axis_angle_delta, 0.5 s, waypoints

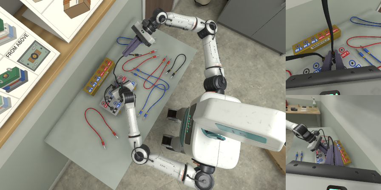R 565 -294 310, 56 66 -50, 76 -65 0, 4. L 619 -184 93, 49 -48 -73, -69 -72 1, 13. Base. Camera 372 87 1085, 6 -22 -97, -97 -23 0

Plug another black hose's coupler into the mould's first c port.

right position: -0.1 0.1 0.1; rotation: -0.14 -0.98 -0.13 0.1; gripper: 0.0
left position: -0.2 0.2 0.8; rotation: -0.46 -0.88 0.07 0.7; gripper: 2.5
base: 0.0 0.0 0.0
